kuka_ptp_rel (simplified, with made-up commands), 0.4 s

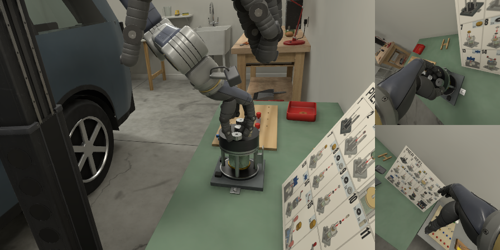R joints 92 49 -53 121 60 -100 1, 369 -394 1247, 0 0 -100, 100 0 0, 96, tips 15 -12 123, 21 106 124, 4 106 125, -13 107 122, -28 104 102. L joints -20 36 -57 68 -6 -101 106, 431 -61 994, 0 0 -100, -78 -62 0, 28, tips 15 -25 124, 24 -68 125, 6 -69 125, -10 -40 66, -21 -39 59. Torso joints 817. Base. Camera 387 -644 1288, -11 90 -42, 99 8 -8

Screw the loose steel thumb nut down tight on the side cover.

R: PTP_REL {A1 0.03, A2 -0.02, A3 -0.01, A4 -0.24, A5 0.00, A6 0.11, A7 -0.20}
L: PTP_REL {A1 -0.20, A2 0.17, A3 0.03, A4 -0.29, A5 0.14, A6 0.05, A7 0.08}
L: GRIP(22.7)
L: SET_thumb({thumb_x -0.5, thumb_y -4.1, thumb_z -0.1})
L: SET_index({index_x 0.0, index_y 3.9, index_z 0.0})
L: SET_middle({middle_x 0.0, middle_y 5.6, middle_z 0.0})
